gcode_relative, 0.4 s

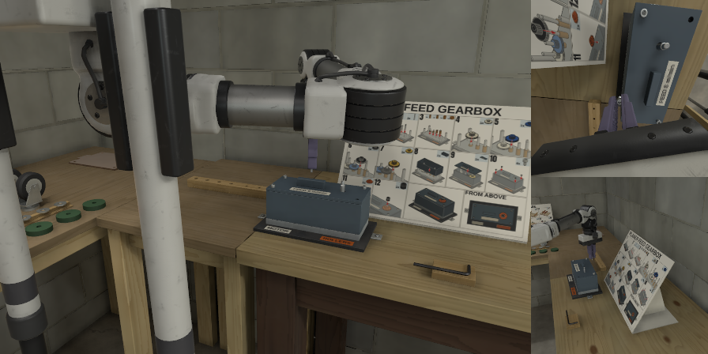R 647 -166 136, 1 1 -100, -95 -32 -1, 8. Base. Camera -237 -459 399, 86 41 -31, 42 -91 -1

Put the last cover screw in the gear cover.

G91 G1 X-42.6 Y-58.1 Z13.0 A-0.5 B0.0 C27.4 S0.0
